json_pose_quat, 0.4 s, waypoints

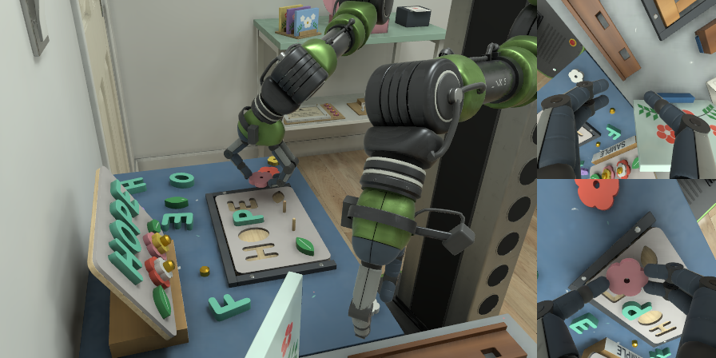R 396 -69 804, 0 -1 -100, -70 72 -1, 39, tips 0 -29 128, 12 28 131, -12 27 130. L 445 360 881, 0 0 -100, 76 65 0, 45, tips 0 32 145, 12 -31 146, -12 -31 146. Base. Camera 709 667 1268, -35 -79 -50, -91 41 0
{"right": {"position": [0.396, -0.069, 0.804], "rotation": [0.000, -0.377, 0.926, -0.003], "gripper": 0.039, "thumb": [0.000, -0.029, 0.128], "index": [0.012, 0.028, 0.131], "middle": [-0.012, 0.027, 0.130]}, "left": {"position": [0.445, 0.360, 0.881], "rotation": [0.001, 0.421, 0.907, -0.001], "gripper": 0.045, "thumb": [0.000, 0.032, 0.145], "index": [0.012, -0.031, 0.146], "middle": [-0.012, -0.031, 0.146]}, "base": [0.000, 0.000, 0.000]}

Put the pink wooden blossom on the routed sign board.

{"right": {"position": [0.382, 0.005, 0.802], "rotation": [-0.001, -0.377, 0.926, 0.001], "gripper": 0.024, "thumb": [0.000, -0.025, 0.128], "index": [0.012, 0.025, 0.130], "middle": [-0.012, 0.024, 0.129]}, "left": {"position": [0.445, 0.360, 0.880], "gripper": 0.046}}
